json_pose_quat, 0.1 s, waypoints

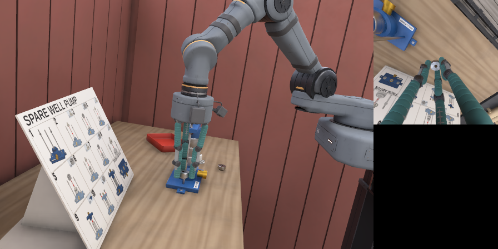R 540 250 107, -1 0 -100, -98 19 1, 28. Base. Camera 461 1018 410, 11 -97 -23, -98 -14 13
{"arm": {"position": [0.540, 0.250, 0.107], "rotation": [0.005, 0.637, -0.771, -0.001], "gripper": 0.028}, "base": [0.000, 0.000, 0.000]}

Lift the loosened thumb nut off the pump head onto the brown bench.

{"arm": {"position": [0.539, 0.251, 0.054], "rotation": [0.000, 0.559, -0.829, -0.001], "gripper": 0.023}}
